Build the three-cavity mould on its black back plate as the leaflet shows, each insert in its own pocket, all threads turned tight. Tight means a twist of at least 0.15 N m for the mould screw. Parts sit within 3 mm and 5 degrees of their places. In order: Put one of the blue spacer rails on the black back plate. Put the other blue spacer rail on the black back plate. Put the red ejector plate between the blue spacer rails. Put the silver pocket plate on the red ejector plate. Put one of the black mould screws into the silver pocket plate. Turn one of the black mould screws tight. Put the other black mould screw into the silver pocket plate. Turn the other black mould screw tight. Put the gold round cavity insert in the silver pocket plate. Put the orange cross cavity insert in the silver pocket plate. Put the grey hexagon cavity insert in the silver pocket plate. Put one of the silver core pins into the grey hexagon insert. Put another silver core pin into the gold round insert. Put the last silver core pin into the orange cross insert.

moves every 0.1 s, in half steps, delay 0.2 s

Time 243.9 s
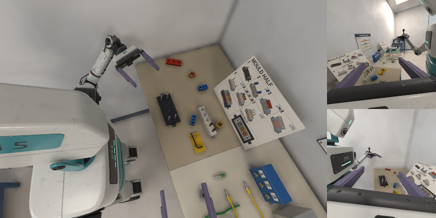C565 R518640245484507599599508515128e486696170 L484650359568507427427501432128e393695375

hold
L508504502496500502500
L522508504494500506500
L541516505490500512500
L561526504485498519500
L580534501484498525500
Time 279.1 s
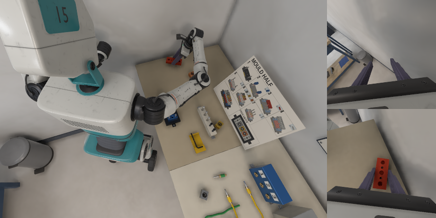C565 R520712443457590508521501598046e549662363 L387677392429569516540520589067e377583388

R479416468498518501500
R469426455499524503500
R462436446501530502500
R459452440498534501500
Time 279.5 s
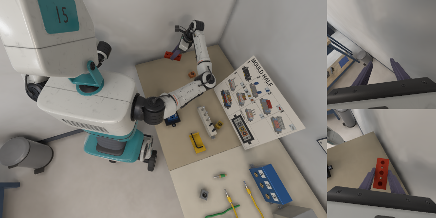C565 R516696437459590514533501594046e555658357 L387677392429569516540520589067e377583388

R457466437498534501500
R455476438499532503500
R454484436499532503500
R457494441499528503500
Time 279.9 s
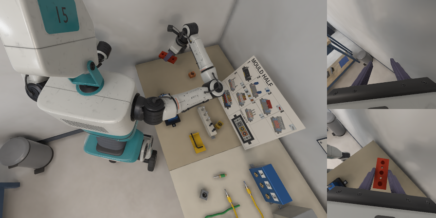C565 R506688423464590525557500582046e562657345 L387677392429569516540520589067e377583388

R465500451498522501500
R474504464498514501500
R482504475498508501500
R490504485
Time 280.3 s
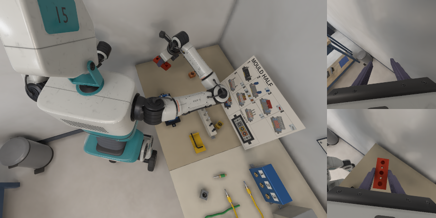C565 R498688412469590530571500571046e565656339 L387677392429569516540520589067e377583388

R494502492
hold
hold
hold
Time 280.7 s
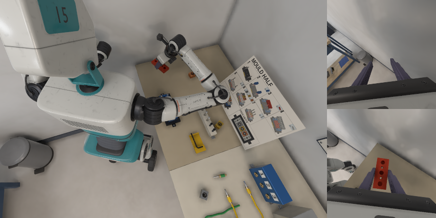C565 R497688410469590530571501570046e565656338 L387677392429569516540520589067e377583388

B497500496
B490500484
B481501467
R502496495503502501500 B473501451
L501498497 B468501440
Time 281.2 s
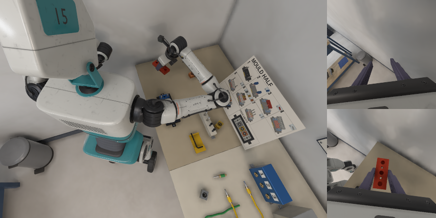C565 R502689400471590532576501565046e565656328 L391677390431569521546520586067e380583387

R503498496 B465502435
B465502436
B468502442
B474502452
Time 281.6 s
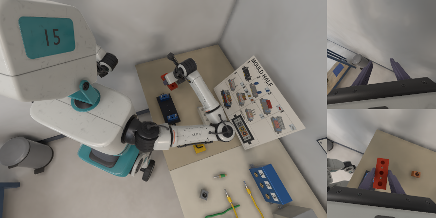C565 R513688373477590538586501551046e561656286 L402677383435569533560520577067e391583381

R499500503 L501502502 B482501466
B491500484
R498502505 L499502503
hold
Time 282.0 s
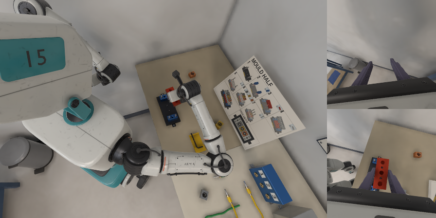C565 R516688355481590540591501541046e555656264 L407677377439569540568520570067e396584377

hold
hold
hold
hold
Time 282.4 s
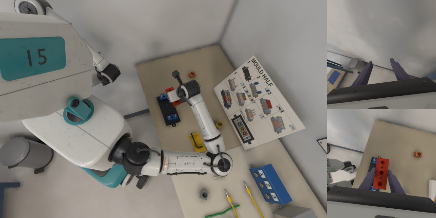C565 R516689356481590540591501541046e555656265 L407677377439569539568520570067e396583377

R492510493500504500500
R482522487500508500500
R477540483500512500500
R476556481500512500500
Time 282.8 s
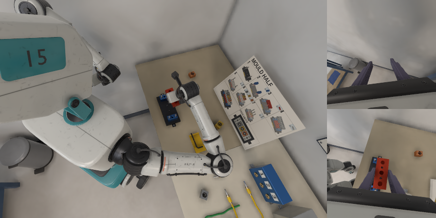C565 R513692355483590541593501537046e555657264 L407677377439569539568520570067e396583377

R481560485500508500500
R489554492500504500500
R495536496
R499518498
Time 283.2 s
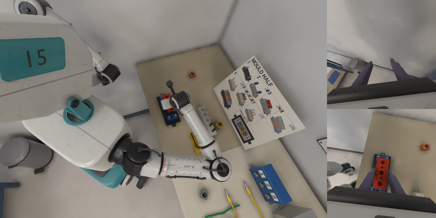C565 R510704352486590541595500532046e554660260 L407677377439569539568520570067e396583377

R500508500
hold
hold
hold
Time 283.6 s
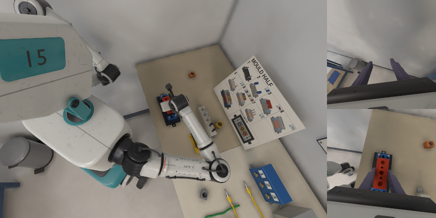C565 R510707352486590541595501532046e554661259 L407677377439569539568520570067e396583377

R502502499
R502506499500502500500
R502510499
R500510500
R500510500
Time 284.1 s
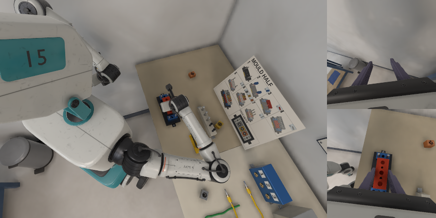C565 R510708352486590541595501531046e553662258 L407677377439569539568520570067e396583377

R500510500
R500510500
R500510500
R499510498
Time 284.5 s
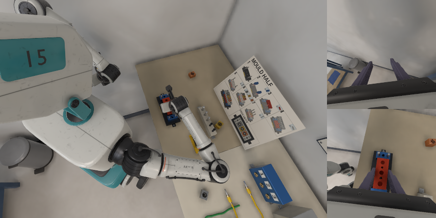C565 R510711352486590541595501531046e553662258 L407677377439569539568520570067e396583377

R499510498
R500510500
R500510500
R500508500
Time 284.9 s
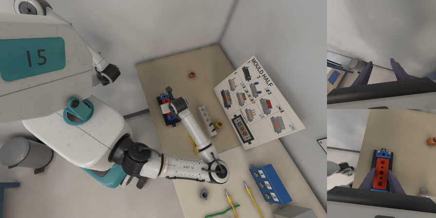C565 R510713352486590541595501531046e553663257 L407677377439569539568520570067e396583377

R500508500
R500510500
R500512500
R500510500
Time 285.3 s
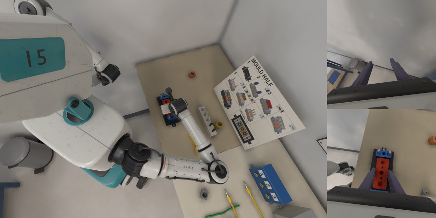C565 R510716352486590541595501531046e553664257 L407677377439569539568520570067e396583377

R500498500
hold
hold
hold
